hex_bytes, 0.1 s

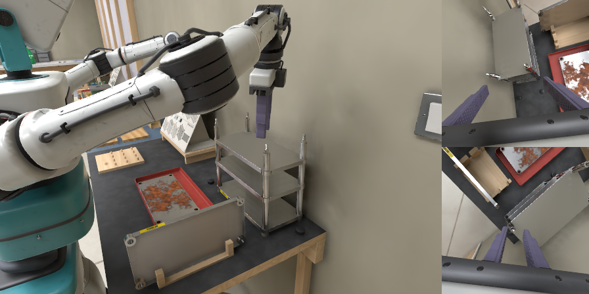R 99 228 660, -1 98 18, 35 -16 92, 36. L -52 221 993, 48 83 -28, -83 33 -45, 128. Base. Camera 582, -2 38 92, 100 5 0

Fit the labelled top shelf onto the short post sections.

8AA75B85585A85E61BB80800800800800800800006800800800
